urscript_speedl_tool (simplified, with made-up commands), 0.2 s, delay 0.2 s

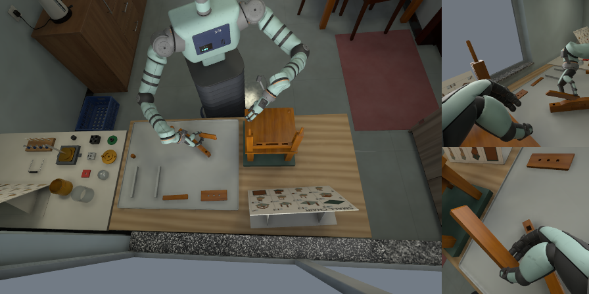R -244 1105 518, 61 40 69, 20 75 -63, 21, tips 13 21 105, 18 55 105, 4 55 105. L 18 950 548, -55 83 7, 32 14 94, 32, tips 13 -17 105, 18 -62 106, 4 -62 105. Base. Camera 2007, -11 92 37, 99 12 0

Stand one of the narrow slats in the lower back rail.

right: speedl(in_tool([0.091, 0.002, 0.119, 0.55, -0.03, -0.46]), a=5)
right: rq_move(235)
right: set_thumb([0.000, 0.000, 0.000])
right: set_index([0.000, 0.000, 0.000])
right: set_middle([0.000, 0.000, 0.000])
left: speedl(in_tool([0.040, -0.056, 0.136, -0.12, 0.21, 0.17]), a=5)
left: rq_move(151)
left: set_thumb([0.000, 0.000, 0.000])
left: set_index([0.000, 0.000, 0.000])
left: set_middle([0.000, 0.000, 0.000])
set_base([0.000, 0.000, 0.00])
